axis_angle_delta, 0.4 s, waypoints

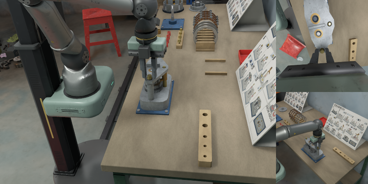R 389 -225 142, 0 0 -100, 99 -11 0, 22. Camera 550 -1071 638, -20 81 -55, 98 18 -9

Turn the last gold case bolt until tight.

position: 0.0 -0.1 0.0; rotation: 0.00 0.00 1.00 36.7
